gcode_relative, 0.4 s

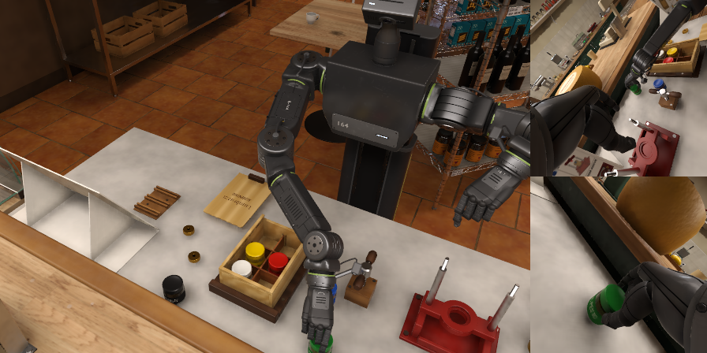R 663 134 837, 19 8 -98, 90 39 21, 33, tips 12 8 105, 12 69 105, 5 36 63, -8 34 56, -18 33 50. L 422 320 1100, 0 0 -100, -86 52 -1, 35, tips 12 -7 105, 12 -72 106, 5 -37 62, -8 -34 55, -18 -33 50. Base. Camera 1160 276 1712, -67 -38 -64, -50 86 1

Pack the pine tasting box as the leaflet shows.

T1 G91 G1 X0.0 Y0.0 Z0.0 A0.0 B0.0 C0.0 S16.6
T1 M100 (thumb) 1.2 15.7 -1.2
T1 M100 (index) 1.4 -14.7 -2.0
T1 M100 (middle) 0.0 0.1 -4.9
T1 M100 (ring) 0.1 -0.1 -4.5
T1 M100 (little) 0.6 0.0 -3.4
T2 G91 G1 X0.0 Y0.0 Z0.0 A0.0 B0.0 C0.0 S35.0
